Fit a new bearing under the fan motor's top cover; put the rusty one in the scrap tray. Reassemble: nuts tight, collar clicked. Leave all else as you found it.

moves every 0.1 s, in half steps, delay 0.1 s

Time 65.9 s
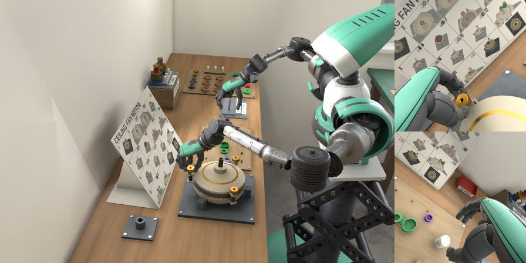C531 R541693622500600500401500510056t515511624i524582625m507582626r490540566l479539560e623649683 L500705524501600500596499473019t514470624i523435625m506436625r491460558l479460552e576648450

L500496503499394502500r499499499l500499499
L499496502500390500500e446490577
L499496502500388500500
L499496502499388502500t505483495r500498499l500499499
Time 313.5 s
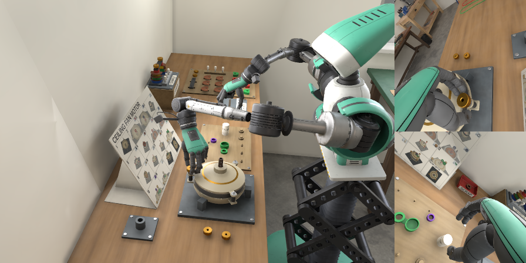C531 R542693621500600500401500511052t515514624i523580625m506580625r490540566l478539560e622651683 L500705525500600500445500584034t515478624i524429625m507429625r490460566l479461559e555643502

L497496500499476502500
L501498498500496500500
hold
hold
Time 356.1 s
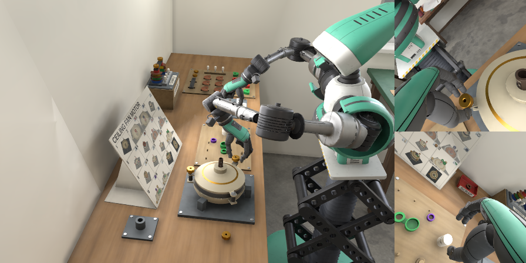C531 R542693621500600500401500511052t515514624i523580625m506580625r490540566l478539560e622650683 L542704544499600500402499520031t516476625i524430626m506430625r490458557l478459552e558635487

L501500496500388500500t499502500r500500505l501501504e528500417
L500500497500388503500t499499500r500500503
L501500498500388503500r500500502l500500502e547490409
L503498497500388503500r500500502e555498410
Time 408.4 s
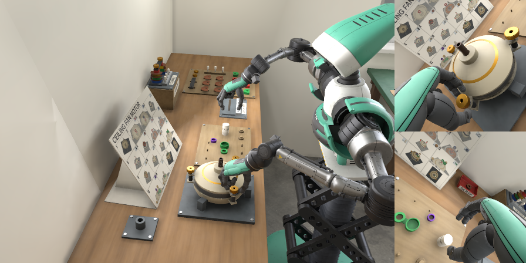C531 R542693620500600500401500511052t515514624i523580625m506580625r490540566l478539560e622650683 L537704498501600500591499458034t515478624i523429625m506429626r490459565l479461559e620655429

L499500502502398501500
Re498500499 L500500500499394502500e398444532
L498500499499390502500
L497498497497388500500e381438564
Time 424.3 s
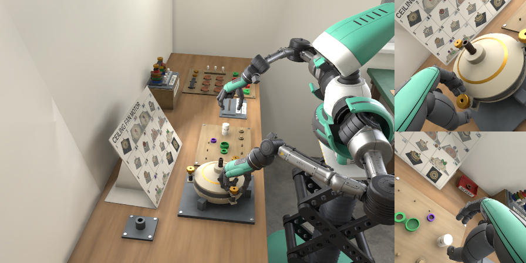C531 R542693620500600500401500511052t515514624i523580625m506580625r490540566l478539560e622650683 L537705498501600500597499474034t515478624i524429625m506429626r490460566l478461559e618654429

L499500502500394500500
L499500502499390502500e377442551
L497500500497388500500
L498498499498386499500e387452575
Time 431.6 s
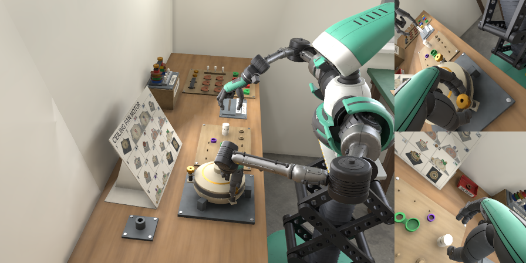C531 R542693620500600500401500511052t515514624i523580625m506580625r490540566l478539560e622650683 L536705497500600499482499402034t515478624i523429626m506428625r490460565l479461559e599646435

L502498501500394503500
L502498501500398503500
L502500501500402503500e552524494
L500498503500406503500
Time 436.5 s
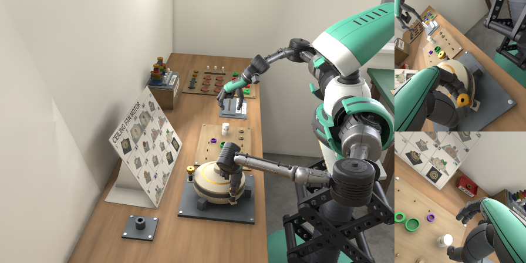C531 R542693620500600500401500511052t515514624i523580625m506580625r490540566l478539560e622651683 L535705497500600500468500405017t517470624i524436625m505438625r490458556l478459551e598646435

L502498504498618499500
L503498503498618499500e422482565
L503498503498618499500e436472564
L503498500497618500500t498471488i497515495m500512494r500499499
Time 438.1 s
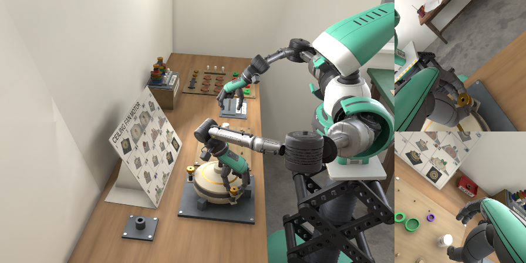C531 R542693621500600500401500511052t515514624i523580625m506580625r490540566l478539560e622651683 L536706498500600500403500524017t519469624i524435625m505439625r490457556l478458551e572639456

L503498500500522500500
hold
Lt492472488
hold
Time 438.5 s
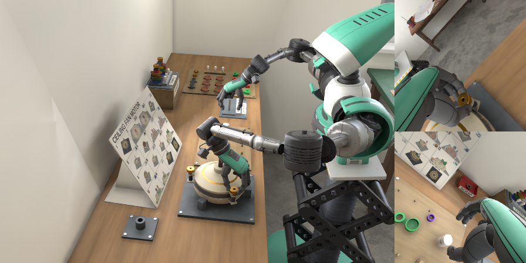C531 R542693620500600500401500511052t515514624i523580625m506580625r490540566l478539560e622651683 L536706499500600500406500534017t520469624i523435625m505439625r490457556l478458551e572639457

Lt491472488
Rt500498500i500502500m500502500 Lt495479492i499512496m501509496
Lt497493498i500504499m501503499
Rm500502500 Lt500501500i500499500m500499500
Lt499501500i499499500m500499500
Lt499501500i499498500m500498500
Lt499501500i500498500m500497500
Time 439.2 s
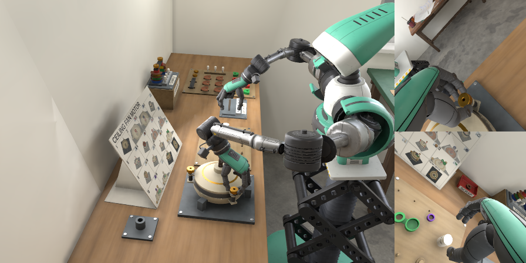C531 R542693620500600500401500511055t515512624i523582625m506582625r490540566l478539560e622651683 L536705499500600500406500534020t521471624i524433625m505439625r490457556l478458551e572639457

Lt498505500i500495500m500492500r500501501l500501501
Lt496512500i500489500m500485500r500501502l501502503
Lt495515500i500487500m501484500r500502506l501502505
Lt497510500i500492500m501490500r500501504
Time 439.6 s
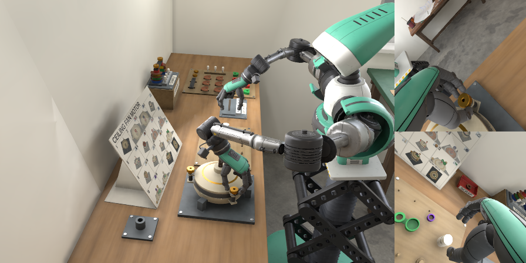C531 R542693620500600500401500511055t515512624i523582625m506582625r490540566l478539560e622651683 L536705498500600500406500535033t519477624i523427625m505430625r490458557l478460552e572639457

Lt498504500i500498500m501496500
Lr500500502l500500502
hold
Lr500500502l500500502
R500500497 L501496498r500500502
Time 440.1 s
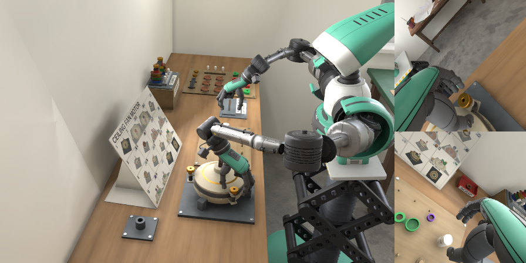C531 R542693620500600500401500511055t515512624i523582625m506582625r490540566l478539560e622651683 L536705498500600500406500535051t515487624i523420625m506420625r490459563l478461557e571639457

R497508482 L501474498r500500502l501500502e504486498
R491518464 L497450495500496500500r500500502e507476498
R487528444 L484444469500476500500
R483536433 L472452440500452500500r500501501
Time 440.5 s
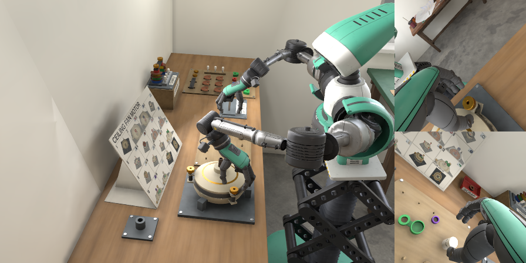C531 R541696615500600500401500511055t515512624i523582625m506582625r490540566l478539560e618652682 L536698497500600500405500532051t515487624i523420625m506420625r490459565l479461559e572636456

R483548431 L467472428500428500500
R485560440 L467490428500410500500e526512469
R491570461 L469498435499402502500e530510468
R497572482 L472498440499400502500e534510466
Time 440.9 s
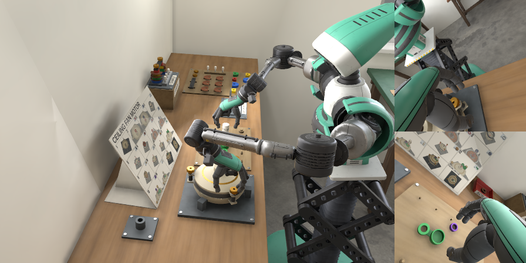C531 R537708602500600500401500511055t515512624i523582625m506582625r490540566l478539560e604656675 L529694482500600500403500475051t515487624i523420625m506420625r490460566l479461559e578637450

R501560496499502502500 L475498445499400502500e538512464
R503544500 L477500447499400502500e545514462
R502524501 L477500447500400503500e552516460
L475500445500402503500
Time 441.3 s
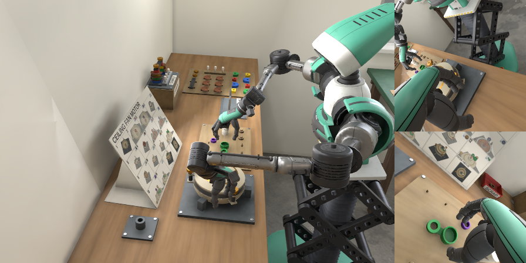C531 R537720601500600500401500512055t515512624i523582625m506582625r490540566l478539560e601661673 L523693470500600500447500415051t515487624i523420625m506420625r490460566l479461559e586639443

L474498444499402502500
L472498443499400502500
L469498437500402503500
L467498433500408503500
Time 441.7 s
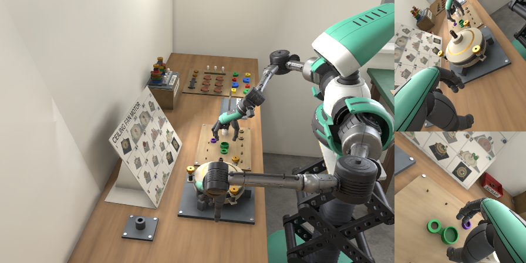C531 R537720601500600500401500512055t515512624i523582625m506582625r490540566l478539560e602662673 L517693457501600500518500402051t515487624i523420625m506420625r490460566l479461559e598644435

L469500437499428502500
L476498451499452502500
L486500473499476502500
hold
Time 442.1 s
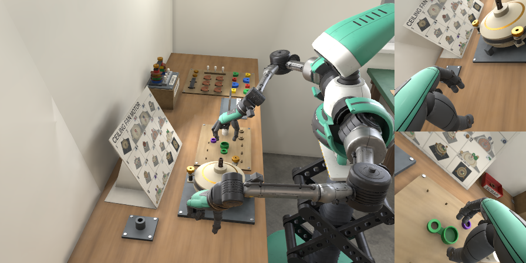C531 R537720601500600500401500512055t515512624i523582625m506582625r490540566l478539560e602662673 L512693445500600501561500421051t515487624i523420625m506420625r490460566l479461559e606647432

L500500500
L500498500497500500500
hold
L502498501500500500500
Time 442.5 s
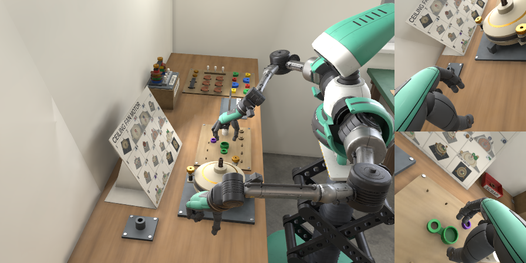C531 R537720601500600500401500512055t515512624i523582625m506582625r490540566l478539560e602662673 L512693444500600500563500422051t515487624i523420625m506420625r490460566l479461559e606647432

R500502500t500501500i500499500m500499500 L502500501
R500518500500498500500
R500534500
R499536502
R499530502e497506495
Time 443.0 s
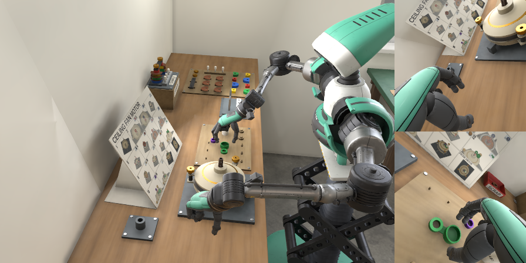C531 R537724601500600500401500511054t515513624i523581625m506581625r490540566l478539560e602663673 L512693444500600500563500422051t515487624i523420625m506420625r490460566l479461559e606647432

R500516500
hold
hold
R500500500
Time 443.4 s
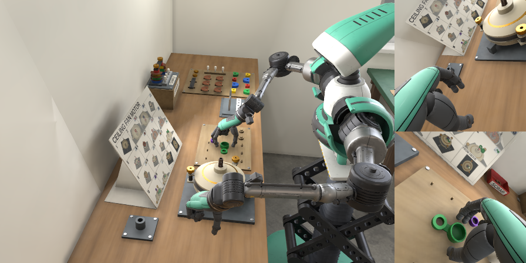C531 R537728601500600500401500511054t515513624i523581625m506581625r490540566l478539560e601664673 L512693444500600500562500422051t515487624i523420625m506420625r490460566l479461559e606647432

Rt500503500i500497500m500497500
Rt500505500i500495500m500495500
Rm500495500
Rt500504500i500495500m500495500
Rt500504500i500495500m500495500
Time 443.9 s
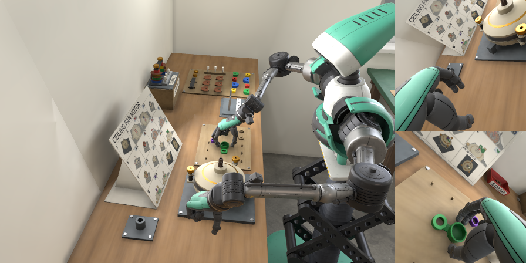C531 R537728601500600500401500511045t515517624i523576625m506576625r490540566l478539560e601664673 L512693444500600500562500422051t515487624i523420625m506420625r490460566l479461559e606647432

Rt500504500i500495500m500495500
Rt500504500i500495500m500495500
Rt500504500i500495500m500495500
Rt500499500i500495500m500495500
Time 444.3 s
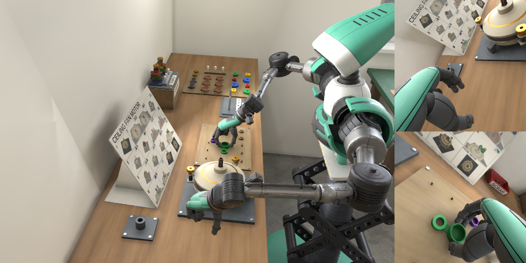C531 R537728601500600500401500511035t515521625i523570626m506570625r490540566l478539560e601664673 L512693444500600500562500422051t515487624i523420625m506420625r490460566l479461559e606647432

Rt500504499i500498499m500499499
Rt501512498i500496499m500497499r500501498l501500498
Rt502520495i499494498m500494497r500500497
R500498500t502520495i499492498m500492497r500500497l501501497
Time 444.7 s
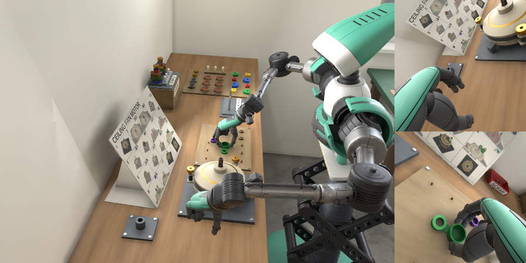C531 R537728601500600500401500511032t515522624i524569625m506569625r490540565l479539559e601664673 L512693444500600500562500422051t515487624i523420625m506420625r490460566l479461559e606647432

R500490500i499490498m500490497r500500497
R502478501r500500497l501500498
R502464501t501518496r500500497l500500498
R500452500r500500497l500500498
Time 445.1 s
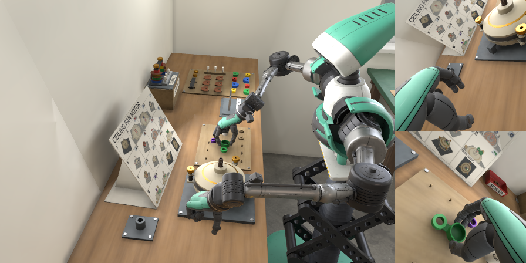C531 R537725601500600500401500511031t516523624i524569626m507569625r490540561l479540556e602664673 L512693444500600500562500422051t515487624i523420625m506420625r490460566l479461559e606647432

R500430500
R500408500m499491497r500501497l500501498e497462503
R499398489e487458497
R493398474e470462483
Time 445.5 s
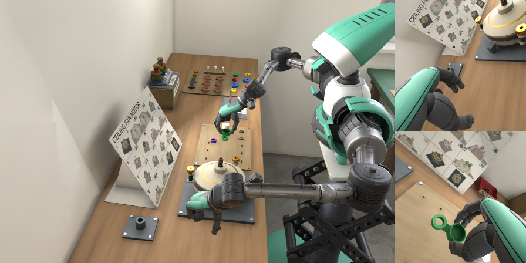C531 R537708601499600500401499511031t516523624i524569626m506569625r490540558l479541553e602658674 L512693444500600500562500422051t515487624i523420625m506420625r490460566l479461559e606647432

R488414446501500498500r500501499l500501498e446468465
R483434423
R479450407501502498500
R477458400r499501499
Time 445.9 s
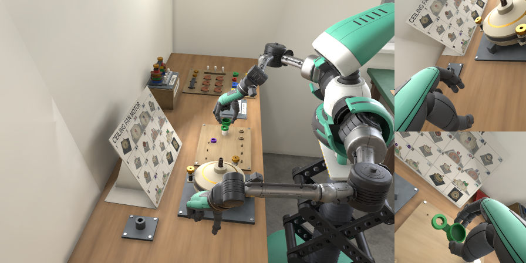C531 R534691588500600500401500511031t516523624i524569626m506569625r490542557l478542551e591651666 L512693444500600500562500422051t515487624i523420625m506420625r490460566l479461559e606647432

R478464398500502500500e430476410
R480466397499502502500e441472409
R480476397499502502500
R478486395
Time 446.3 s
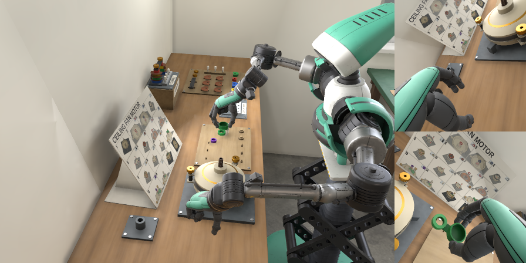C531 R529683565500600500401500513031t516523624i524569626m506569625r490542556l478542551e576646647 L512693444500600500562500422051t515487624i523420625m506420625r490460566l479461559e606647432

R480500397 L500500500
R480510402499502502500
R483514421
R488512443e493498447
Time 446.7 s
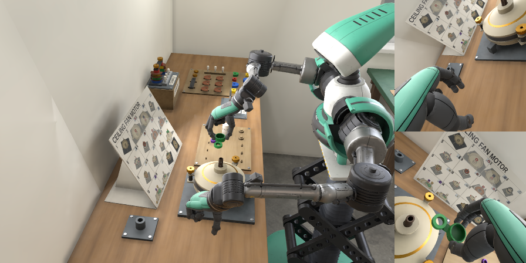C531 R525684544501600500401500514031t516523624i524569626m506569625r490542556l478542551e568645625 L512693444500600500562500422051t515487624i523420625m506420625r490460566l479461559e606647432

R493508471
hold
hold
hold
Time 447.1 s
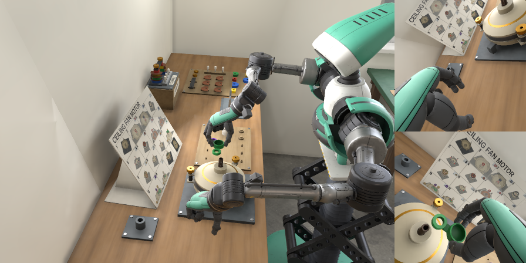C531 R523685538500600500401500514031t516523624i524569626m506569625r490542556l478542551e567645617 L512693444500600500562500422051t515487624i523420625m506420625r490460566l479461559e606647432

hold
hold
R508500491
R518502481
R521506478
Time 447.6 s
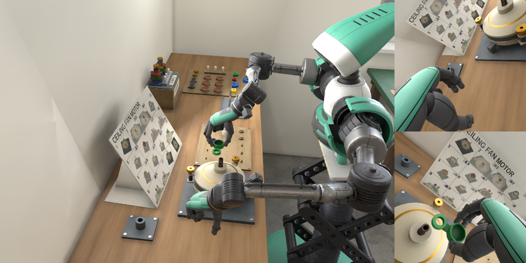C531 R524685537500600500401500514031t516523624i524569626m506569625r490542556l478542551e567645617 L512693444500600500562500422051t515487624i523420625m506420625r490460566l479461559e606647432

R515508482t500518495i498490497m500491497r500501500
R509510489
R503512497
R502514501
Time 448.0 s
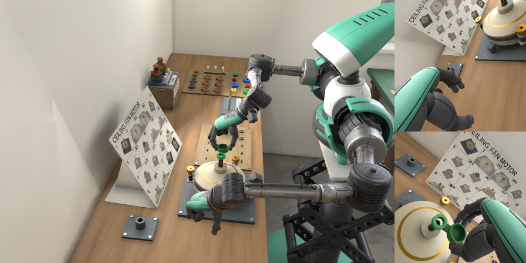C531 R527687534500600500401500514031t515523624i523568625m506569625r490543556l478542551e567646614 L512693444500600500562500422051t515487624i523420625m506420625r490460566l479461559e606647432

R502512501
hold
R500500500
hold
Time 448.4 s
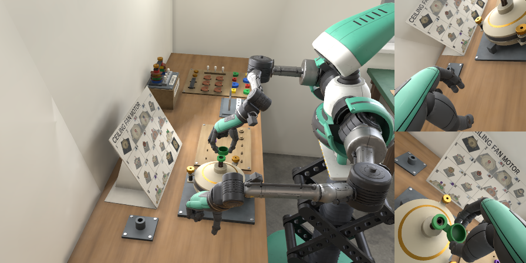C531 R527690534500600500401500514031t515523624i523568625m506569625r490543556l478542551e567647614 L512693444500600500562500422051t515487624i523420625m506420625r490460566l479461559e606647432

hold
R500492500
R500486500
R500482500
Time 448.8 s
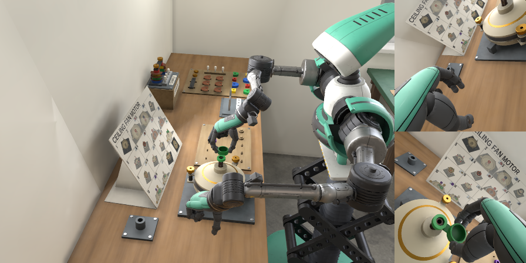C531 R527689534500600500401500514031t515523624i523568625m506569625r490543556l478542551e567647614 L512693444500600500562500422051t515487624i523420625m506420625r490460566l479461559e606647432

R502484501
R502490501
hold
hold
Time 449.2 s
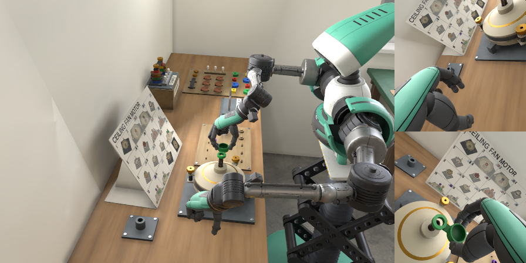C531 R527686534500600500401500514031t515523624i523568625m506569625r490543556l478542551e567646614 L512693444500600500562500422051t515487624i523420625m506420625r490460566l479461559e606647432

hold
R498506499
R498512499
R498512499
R500510500
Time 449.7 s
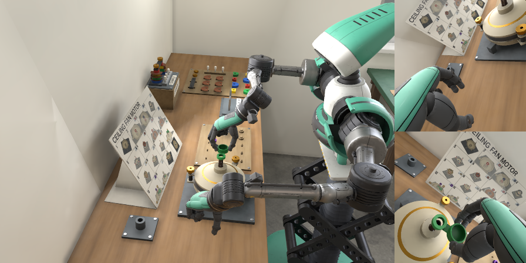C531 R527688533500600500401500514031t515523624i523568625m506569625r490543556l478542551e567646614 L512693444500600500562500422051t515487624i523420625m506420625r490460566l479461559e606647432

R500508500
R500508500
hold
hold
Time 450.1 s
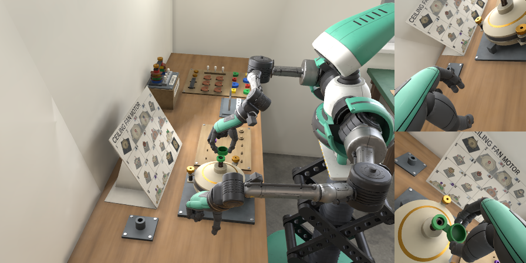C531 R527690533500600500401500514031t515523624i523568625m506569625r490543556l478542551e567647614 L512693444500600500562500422051t515487624i523420625m506420625r490460566l479461559e606647432

hold
R502492501
R502486501
R500484500
R500484500
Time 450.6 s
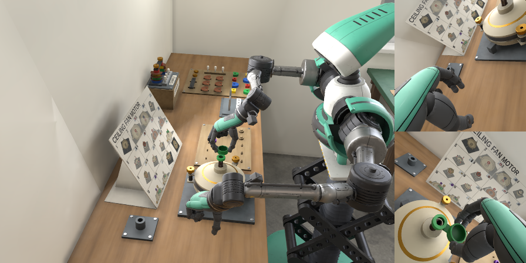C531 R527688533500600500401500514031t515523624i523568625m506569625r490543556l478542551e567647614 L512693444500600500562500422051t515487624i523420625m506420625r490460566l479461559e606647432

hold
hold
hold
R502504501
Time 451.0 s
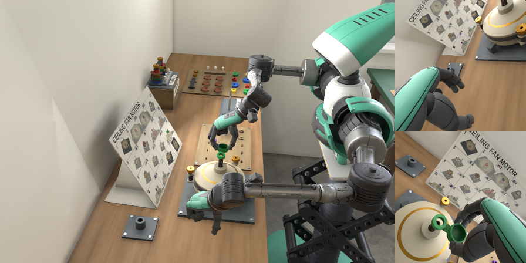C531 R527686533500600500401500514031t515523624i523568625m506569625r490543556l478542551e567646614 L512693444500600500562500422051t515487624i523420625m506420625r490460566l479461559e606647432

R502510501e500498503
R502512501
R500508500
R500508500
